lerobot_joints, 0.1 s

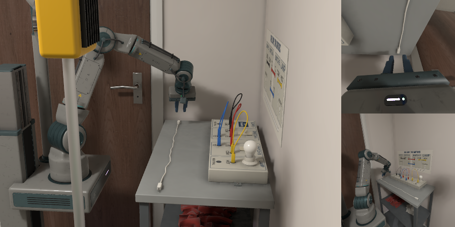R joints -52 21 -30 101 48 62 80, 461 341 949, -10 51 -85, -98 -19 0, 24. Torso joints 381. Base. Camera 595 -1491 1482, -9 95 -29, 100 10 0
{"j1.pos": -51.7, "j2.pos": 20.8, "j3.pos": -29.7, "j4.pos": 100.9, "j5.pos": 47.5, "j6.pos": 62.4, "j7.pos": 79.9, "grip.pos": 21, "t1.pos": 380.7, "forward.pos": 0.0, "left.pos": 0.0, "turn_left.pos": 0.0}

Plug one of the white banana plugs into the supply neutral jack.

{"j1.pos": -51.1, "j2.pos": 20.2, "j3.pos": -27.0, "j4.pos": 108.0, "j5.pos": 59.4, "j6.pos": 54.2, "j7.pos": 75.6, "grip.pos": 21, "t1.pos": 380.7, "forward.pos": 0.0, "left.pos": 0.0, "turn_left.pos": 0.0}
